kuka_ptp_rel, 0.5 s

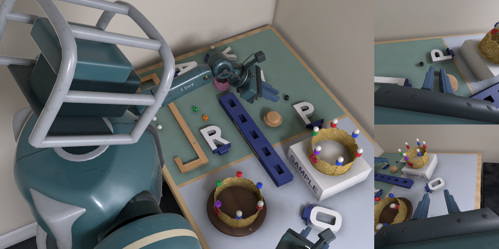R joints -5 54 -14 131 -143 48 16, 438 -219 142, 71 38 -59, 46 -89 -1, 36. L joints 20 16 -4 86 -140 56 -29, 615 230 76, 72 -36 -59, -46 -89 -2, 13. Torso joints 441. Base. Camera -2 -488 1145, 25 55 -80, 90 -43 -1

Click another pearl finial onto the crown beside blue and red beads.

R: PTP_REL {A1 -0.01, A2 -0.04, A3 -0.02, A4 0.00, A5 -0.05, A6 0.01, A7 0.00}
L: PTP_REL {A1 -7.72, A2 -2.22, A3 -4.89, A4 17.14, A5 -1.03, A6 7.55, A7 2.17}
L: GRIP(0.5)
